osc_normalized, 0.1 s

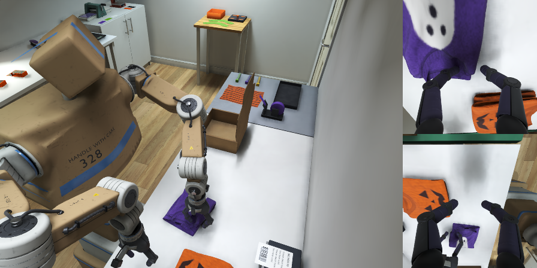R 332 -189 151, 0 0 -100, -100 -2 0, 45, tips 0 -31 146, 0 31 146. L 407 55 36, 0 0 -100, 100 1 0, 40, tips 0 29 146, 0 -28 147. Base. Camera 650 -444 947, -32 69 -64, 91 42 0

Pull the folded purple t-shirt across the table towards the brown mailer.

[0.000, 0.000, 0.000, 0.000, 0.000, 0.000, 0.28, 0.000, 0.000, 0.000, 0.000, 0.000, 0.000, 0.000, 0.000, 0.013, 0.000, 0.000, 0.000, 0.36, 0.000, 0.000, 0.000, 0.000, 0.000, 0.000, 0.000, 0.000, 0.000]
